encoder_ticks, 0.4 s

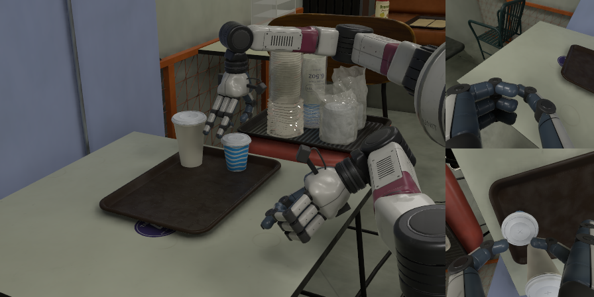R joints -48 86 -102 98 -90 -97 -31, 473 -593 127, 1 0 -100, 82 57 1, 33, tips 0 -26 128, 23 99 132, 0 25 130, -23 97 134. L joints 103 13 86 128 22 99 5, 568 -60 140, 82 -21 -53, -25 -97 0, 0, tips 0 0 145, 23 -11 108, 0 -11 108, -23 -11 108. Torso joints 95. Camera 870 786 648, -23 -90 -38, -96 26 -3
1506,3029,882,3160,1021,942,1696,33,0,-26,128,23,99,132,0,25,130,-23,97,134,3225,2198,3024,3502,2299,3172,2107,0,0,0,145,23,-11,108,0,-11,108,-23,-11,108,95

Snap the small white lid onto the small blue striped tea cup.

1563,2973,932,3252,1068,919,1793,60,0,-40,137,23,103,129,0,37,139,-23,102,130,3223,2199,3023,3500,2298,3170,2107,0,0,0,145,23,-11,108,0,-12,109,-23,-11,108,95
